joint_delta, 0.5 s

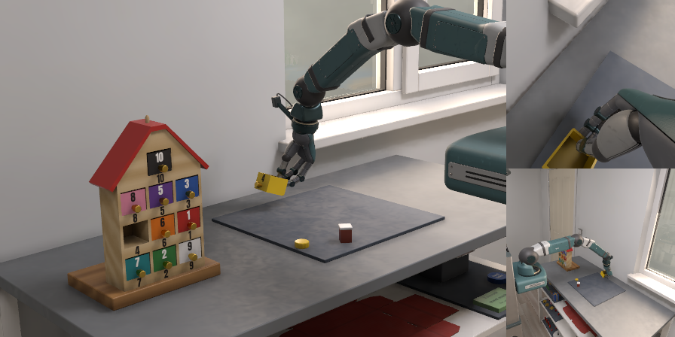R joints 1 72 53 42 94, 771 23 78, 22 60 -77, 6 -80 -60, 1, tips 15 37 125, 21 53 125, 4 52 125. Torso joints 789. Base. Camera -755 1270 638, 77 -58 -26, -61 -79 -3

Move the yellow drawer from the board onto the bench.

R489471557463470499t500503499i500498499m500499499 B500500500
